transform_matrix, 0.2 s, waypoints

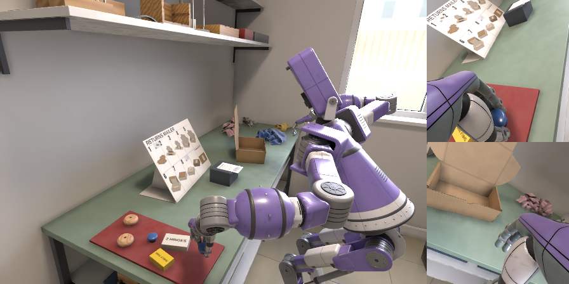R 351 -390 950, 0 1 -100, 100 8 0, 59, tips 15 10 124, 21 84 125, 4 84 125, -12 84 122. L 204 632 871, 0 0 -100, -89 47 0, 20, tips 15 -27 125, 24 -61 126, 7 -63 125, -10 -42 57. Base. Camera -183 1051 1410, 61 -71 -34, -75 -66 2
right matrix: -0.077 0.997 0.000 0.351 0.997 0.077 0.009 -0.390 0.009 0.001 -1.000 0.950; gripper: 0.059; thumb: 0.015 0.010 0.124; index: 0.021 0.084 0.125; middle: 0.004 0.084 0.125; ring: -0.012 0.084 0.122
left matrix: -0.465 -0.885 0.004 0.204 -0.885 0.465 0.001 0.632 -0.003 -0.003 -1.000 0.871; gripper: 0.020; thumb: 0.015 -0.027 0.125; index: 0.024 -0.061 0.126; middle: 0.007 -0.063 0.125; ring: -0.010 -0.042 0.057
base: 0.000 0.000 0.000

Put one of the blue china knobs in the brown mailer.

right matrix: -0.082 0.997 0.004 0.351 0.997 0.082 0.006 -0.390 0.005 0.004 -1.000 0.950; gripper: 0.060; thumb: 0.015 0.009 0.124; middle: 0.004 0.084 0.126
left matrix: -0.464 -0.886 0.005 0.235 -0.886 0.464 0.002 0.541 -0.004 -0.003 -1.000 0.893; gripper: 0.005; thumb: 0.015 -0.036 0.123; index: 0.023 -0.057 0.125; middle: 0.006 -0.058 0.123
base: 0.000 -0.001 0.001
